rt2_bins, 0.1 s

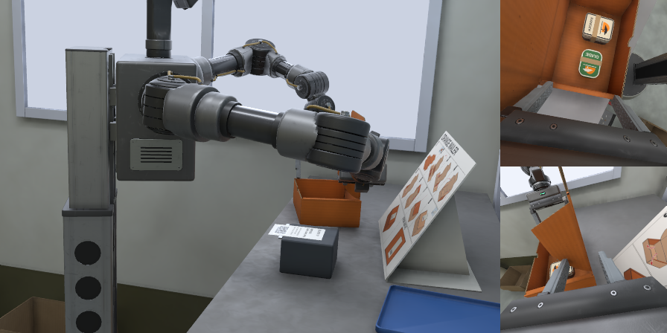R 560 -63 128, 22 87 -44, 97 -24 0, 55. L 524 184 84, -6 -42 -90, -99 15 0, 110. Base. Camera 33 -1552 500, 16 96 -22, 99 -15 4

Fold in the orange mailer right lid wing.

0 130 132 128 129 128 131 185 128 128 128 128 128 128 0 128 128 128
